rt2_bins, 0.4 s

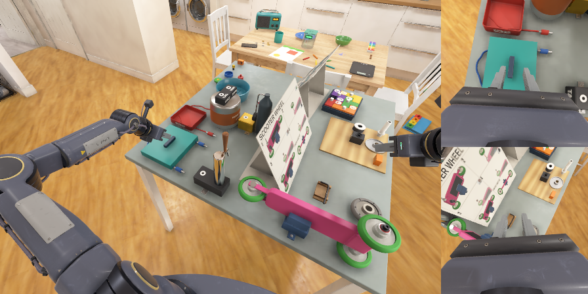R 515 -325 322, 63 15 -77, 24 -97 0, 30. L 628 390 114, 60 -17 -78, -27 -96 0, 37. Base. Head 13 47. Camera 50 18 733, 66 15 -73, 22 -98 0

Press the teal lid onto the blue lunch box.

0 128 128 128 128 128 128 184 147 129 94 128 127 123 168 128 128 128 128 128
